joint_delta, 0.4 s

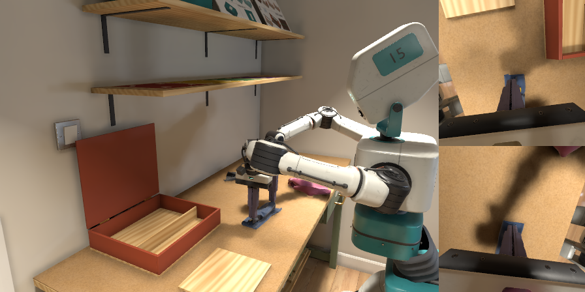R joints 109 21 -110 92 108 -77 -26, 472 -76 50, 0 1 -100, -100 -1 0, 2. L joints 108 26 -108 92 106 -80 -27, 479 106 52, 0 0 -100, 100 1 0, 2. Torso joints 255. Base. Camera 30 1109 596, 49 -83 -25, -86 -51 -1

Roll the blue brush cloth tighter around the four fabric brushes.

R500497503487503493492501 L500496503487503495492501 B500500500
